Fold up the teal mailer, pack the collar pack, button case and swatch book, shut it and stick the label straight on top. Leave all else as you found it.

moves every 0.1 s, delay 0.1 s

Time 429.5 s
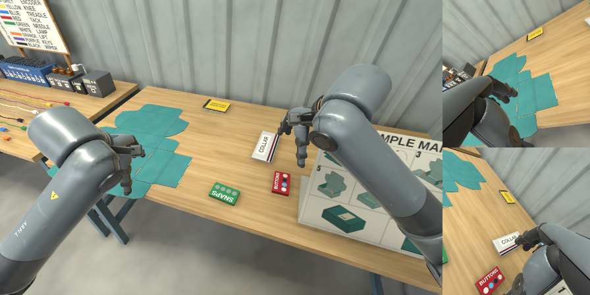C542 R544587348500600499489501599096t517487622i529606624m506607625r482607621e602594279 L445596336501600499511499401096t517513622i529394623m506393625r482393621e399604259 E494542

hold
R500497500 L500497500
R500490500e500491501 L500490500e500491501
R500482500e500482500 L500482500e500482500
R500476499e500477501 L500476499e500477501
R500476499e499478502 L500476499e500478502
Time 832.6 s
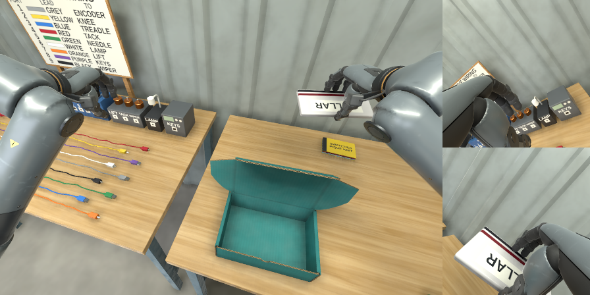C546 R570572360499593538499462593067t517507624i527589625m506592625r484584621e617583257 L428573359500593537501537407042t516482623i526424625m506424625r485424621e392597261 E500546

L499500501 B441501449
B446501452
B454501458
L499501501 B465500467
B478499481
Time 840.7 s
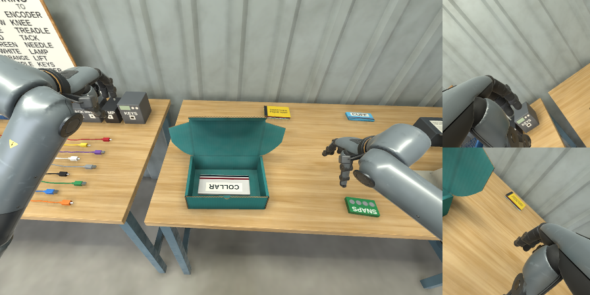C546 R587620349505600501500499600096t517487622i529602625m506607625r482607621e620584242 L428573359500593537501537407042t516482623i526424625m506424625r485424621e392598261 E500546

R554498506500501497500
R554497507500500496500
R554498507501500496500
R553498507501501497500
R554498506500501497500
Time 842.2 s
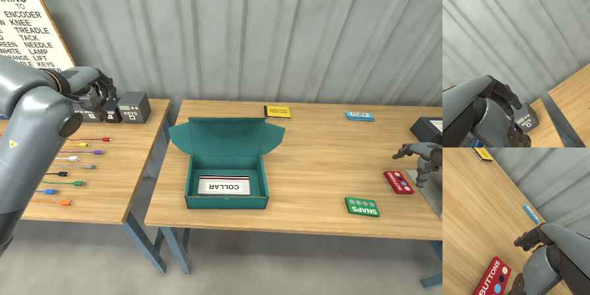C546 R653634357517598502501497600096t517487622i529602625m506607625r482607621e622580246 L428573359500593537501537407042t516482623i526424625m506424625r485424621e392598261 E500546

hold
hold
hold
R499500501
hold
R500500500
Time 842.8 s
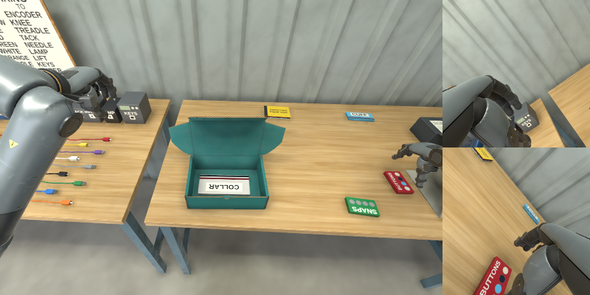C546 R653634357517598502501497600096t517487622i529602625m506607625r482607621e622580246 L428573359500593537501537407042t516482623i526424625m506424625r485424621e392598261 E500546

hold
hold
R502511501
R504523502
R505527502
R506526501
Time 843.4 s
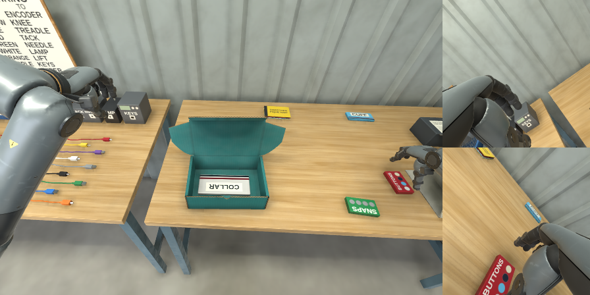C546 R654639358517598502501497600096t517487622i529602625m506607625r482607621e621582248 L428573359500593537501537407042t516482623i526424625m506424625r485424621e393598262 E500546

R505523501
R504521500
R502515500
R501510500
R500506500
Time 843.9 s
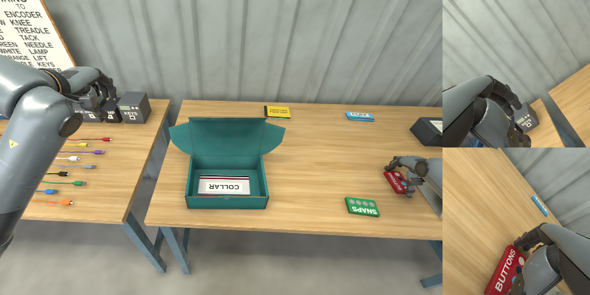C546 R656651358517598502501497600096t517487622i529602625m506607625r482607621e618587251 L428573359500593537501537407042t516482623i526424625m506424625r485424621e392598261 E500546

hold
hold
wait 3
R501499499
hold
hold
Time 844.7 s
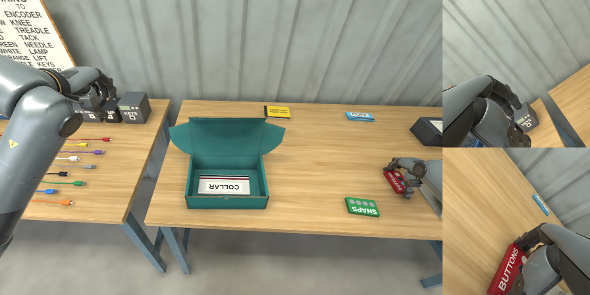C546 R656653358517598502501497600096t517487622i529602625m506607625r482607621e617587251 L428573359500593537501537407042t516482623i526424625m506424625r485424621e392598261 E500546

hold
Rt500501500i500501500r500497500
R501501500t500506502i500498501m500498500
Rt500501501i500502500
Rt500501500m500498500
hold
Rm500499500
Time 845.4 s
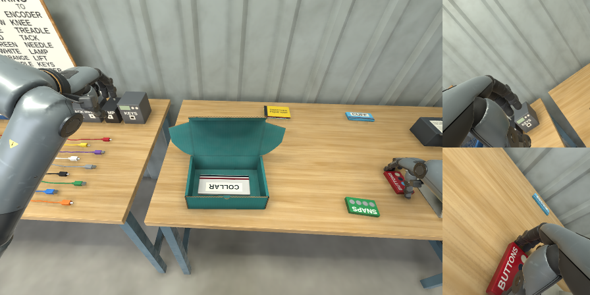C546 R657653358517598502501497600096t517489622i529603624m506605625r482604621e617587252 L428573359500593537501537407042t516482623i526424625m506424625r485424621e392598261 E500546

hold
Rt500503501i500495501m500497500r500497500
Rt500506501i499493501m500495500r500495500
Rt500505501m500495500r500495500
Rt500499500i500501500m500495500r500495500
Rm500495500r500495500
Rt500503501i500497500m500499500r500495500
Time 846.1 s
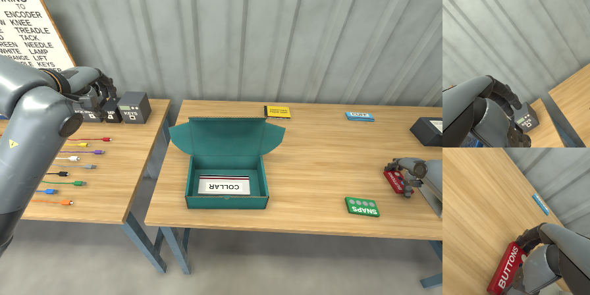C546 R657653358517598502501497600091t517492623i528600625m506599624r483598621e617587252 L428573359500593537501537407042t516482623i526424625m506424625r485424621e392598261 E500546

Rt500513503i499492501m500498500
Rt500521504i499488502m500496501
Rt500521503i499488501m500494500
Rt501521503i499486501m500492500r500498500
Rr500497500
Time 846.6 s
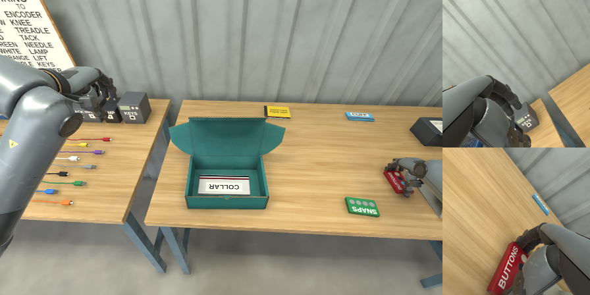C546 R657653358518598502501497600087t516495624i528598625m506598625r483594621e617587252 L428573359500593537501537407042t516482623i526424625m506424625r485424621e392598261 E500546

hold
hold
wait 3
R498486500
R495471500
R490462500
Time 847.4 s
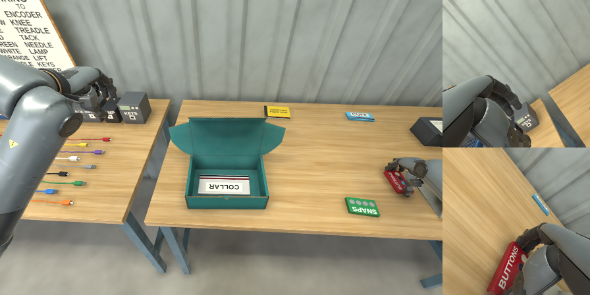C546 R656651358517598502501498600086t516495624i528597625m506598625r483592621e618587251 L428573359500593537501537407042t516482623i526424625m506424625r485424621e392598261 E500546

R484459500t503520503
R477457500e510481488
R469459499
R460469497
R452481494499499501500
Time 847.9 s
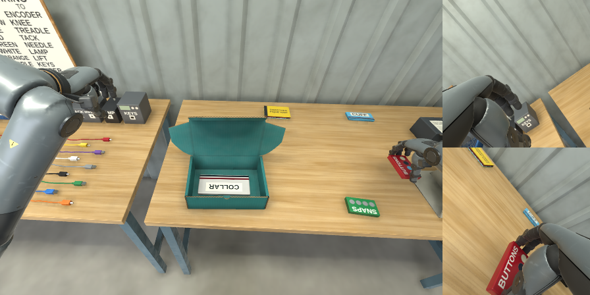C546 R646629358518598503501497600086t517495624i528597625m506598625r483592621e623578244 L428573359500593537501537407042t516482623i526424625m506424625r485424621e392598261 E500546

R447491493499499502500
R446496493
R446498492
R446498492499500502500t501519503
R446499492
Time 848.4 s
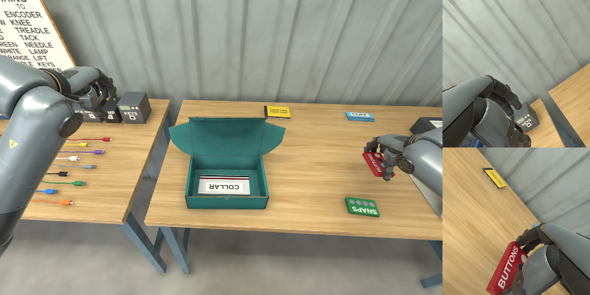C546 R618623354517599502501498600086t517495624i528597625m506598625r483592621e623580239 L428573359500593537501537407042t516482623i526424625m506424625r485424621e392598261 E500546

R446498493
R446498493499499501500
R446498492
R446498492500500502500
R446499492
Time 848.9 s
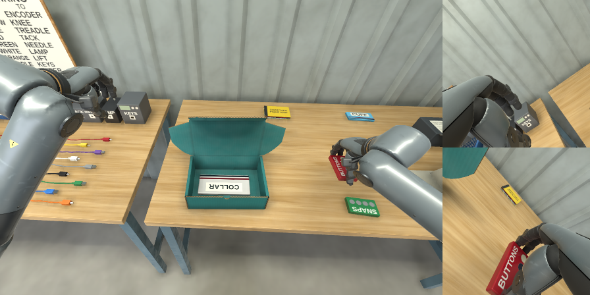C546 R588622349515599501500499600086t517494624i528597625m506598625r483592621e620586243 L428573359500593537501537407042t516482623i526424625m506424625r485424621e392598261 E500546

R446499494499499501500
R446499496499499501500t500519503i499486502r499500500
R445500498
R445502500500500500500
R445503503500500499500e474514536
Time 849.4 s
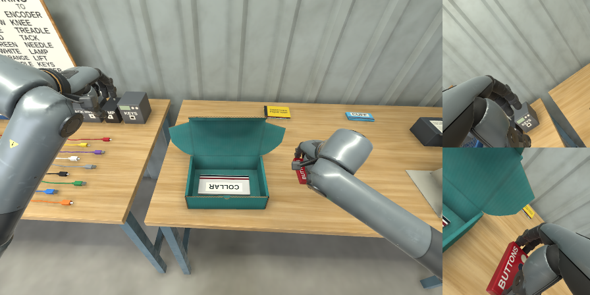C546 R559622346513599500500500600086t516494624i528597625m506598625r483592621e612594255 L428573359500593537501537407042t516482623i526424625m506424625r485424621e392598261 E500546

R445504505501499499500
R445504506501499499500
R446504506501500499500
R446504507501500498500
R449504506
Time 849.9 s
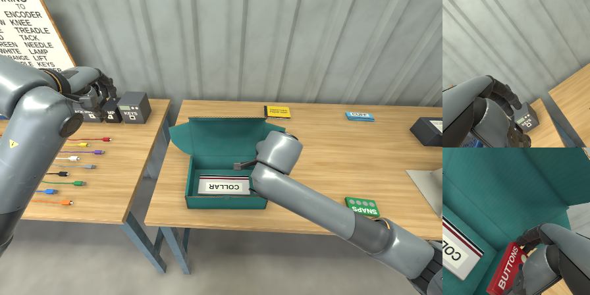C546 R529624349515599502500498600086t516494624i528597625m506598625r483592621e594602274 L428573359500593537501537407042t516482623i526424625m506424625r485424621e392598261 E500546

R468502503
hold
hold
Rt502518503i499486501r499500500
R500500500
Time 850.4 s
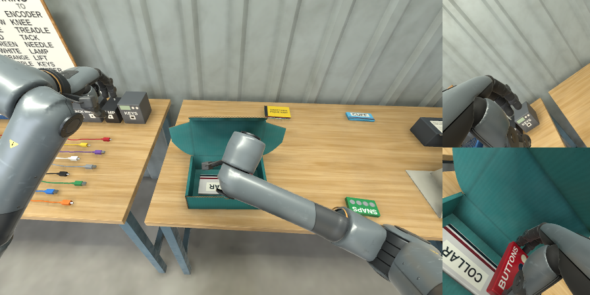C546 R515625350517599502500498600086t516494624i528597625m506598625r483592621e583603282 L428573359500593537501537407042t516482623i526424625m506424625r485424621e393598261 E500546

hold
R499508501e502499501
R500522503501500499500
R501533505
R500536504
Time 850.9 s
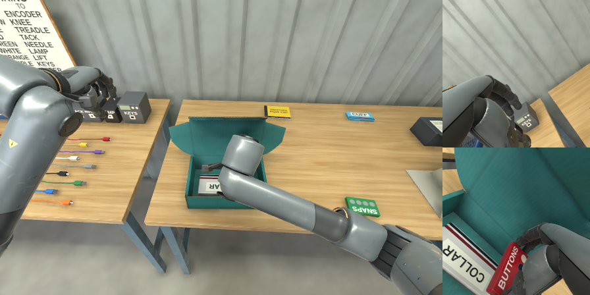C546 R515631351518598503500497600086t516494624i528596625m506597625r483592621e583604281 L428573359500593537501537407042t516482623i526424625m506424625r485424621e392597262 E500546

R500532503
R500525502
R500520501
R500516500
R500511500
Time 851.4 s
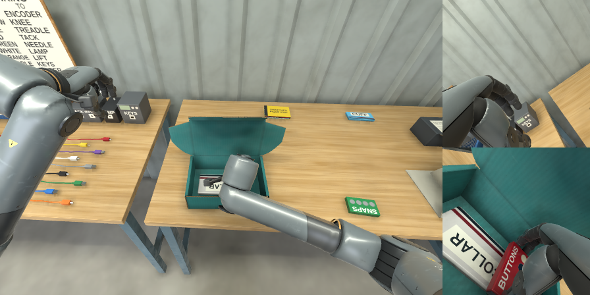C546 R515645352518598503500497600086t516494624i528596625m506597625r483592621e583606278 L428573359500593537501537407042t516482623i526424625m506424625r485424621e392597261 E500546

hold
hold
hold
R500501500
R500503500
Rt502518503i500487502r499500501
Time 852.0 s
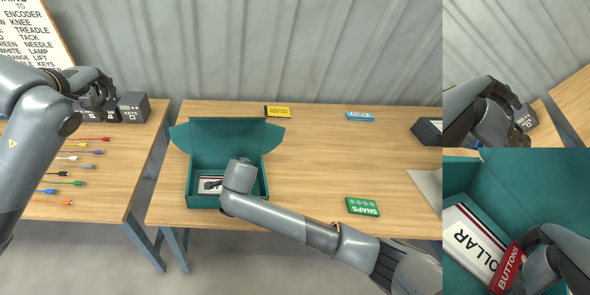C546 R515648352518598503500497600086t516494624i528596625m506597625r483592621e583607277 L428573359500593537501537407042t516482623i526424625m506424625r485424621e392597261 E500546

hold
hold
Rt501513502i500490501m500495500r499500500
R500501500500500500500t500504501i500497500m500498500
Rt500499500i500501500m500501500r500501500
Rt500499500i500502500m500502500r500502500
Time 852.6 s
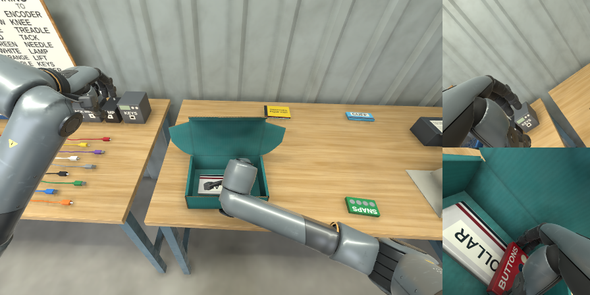C546 R515648353518598503500497600087t516494624i528597625m506597625r483592621e582607277 L428573359500593537501537407042t516482623i526424625m506424625r485424621e392597261 E500546

Rt501499500i500502500m500502500r500503500
Rt501499500i500502500m500502500r500504500
Rt501497499i501506499m500507500r499506500
Rt500496499m500507500r499515499
Ri500504499r499511500
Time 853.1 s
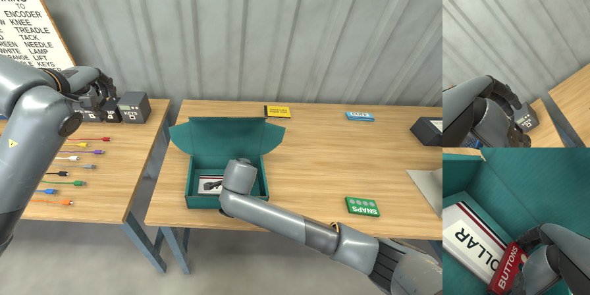C546 R515649352518598503500497600095t517491623i529602624m506602625r483597621e582607277 L428573359500593537501537407042t516482623i526424625m506424625r485424621e392597261 E500546

hold
hold
Rr500499500
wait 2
R500482499499500501500e504494505
R501464499499500502500
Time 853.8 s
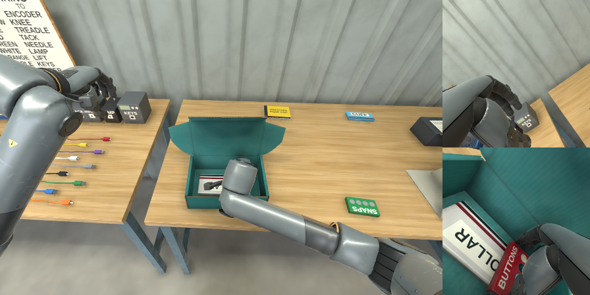C546 R515648352518598502500498600096t516487622i529606623m506607625r482607621e582607277 L428573359500593537501537407042t516482623i526424625m506424625r485424621e392597261 E500546

R501456499499500503500
R503458498498500503500
R515465496499500503500
R530475495499500503500
R543485493499500504500e533493479
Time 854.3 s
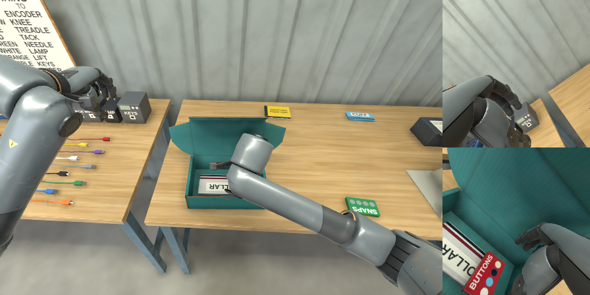C546 R519627351512599501500499600096t516487622i529606623m506607625r482607621e586604279 L428573359500593537501537407042t516482623i526424625m506424625r485424621e393597261 E500546

R550491493500500504500e538491471
R552495492500500504500e537489465
R551494492500500504500e534487464
R549489492500501504500
R547482493501501504500
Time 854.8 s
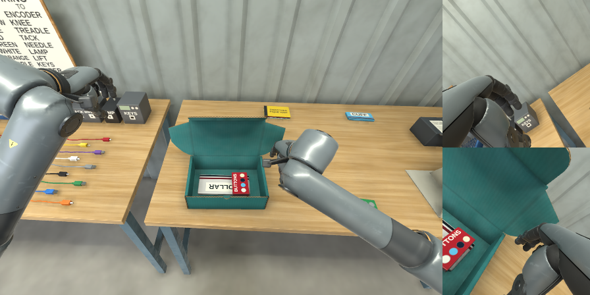C546 R546622347504600500500500600096t516487622i529606623m506607625r482607621e605598263 L428573359500593537501537407042t516482623i526424625m506424625r485424621e392597261 E500546

R537470494505500502500
R524459495508500500500
R512452496510500500500
R504449498510500500500
R502449501510500499500
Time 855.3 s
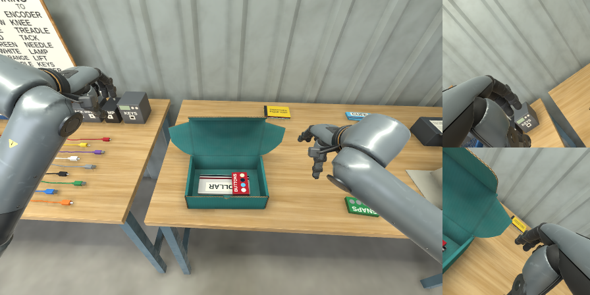C546 R560602345500599514500486599096t516487622i529606623m506607625r482607621e615591250 L428573359500593537501537407042t516482623i526424625m506424625r485424621e392598262 E500546

R504450505511500499500
R511456513510500500500e504490509
R518461522510500500500e503490510
R524468530509500500500e501492510
R525475532508500500500
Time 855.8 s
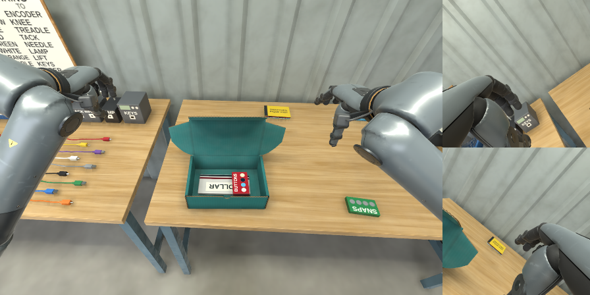C546 R566577353501595532500468595096t516487622i529606623m506607625r482607621e617586255 L428573359500593537501537407042t516482623i526424625m506424625r485424621e392597262 E500546

R516486521505500500500
hold
R500499500
hold
hold
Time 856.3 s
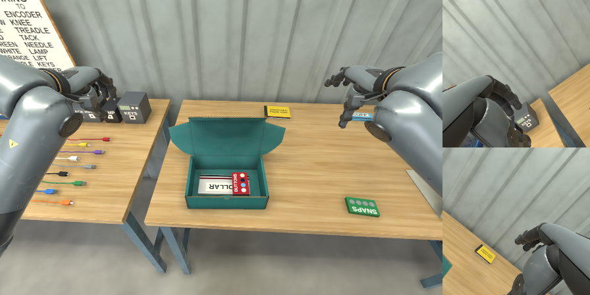C546 R571572360501593537500463593096t516487622i529606623m506607625r482607621e617584258 L428573359500593537501537407042t516482623i526424625m506424625r485424621e392598261 E500546

hold
R500501500
R500501500
hold
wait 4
B504500497
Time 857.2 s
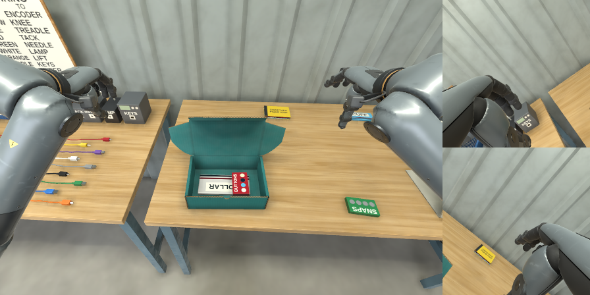C546 R571573360501593537500463593096t516487622i529606623m506607625r482607621e617585257 L428573359500593537501537407042t516482623i526424625m506424625r485424621e392598261 E500546

B514500491
B527500481
R500503505 B539499473
R501504505 L502503506 B548498465
B556498461
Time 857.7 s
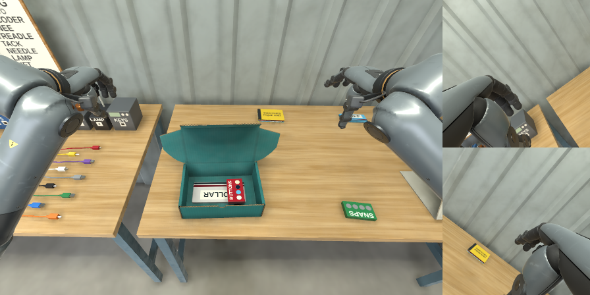C546 R571572361501593538500462593096t516487622i529606623m506607625r482607621e617585258 L428573360500593537501537407042t516482623i526424625m506424625r485424621e393598262 E500546

B561498460
R501500500 B563498459
L500500501 B562497457
B559497458
B553498464
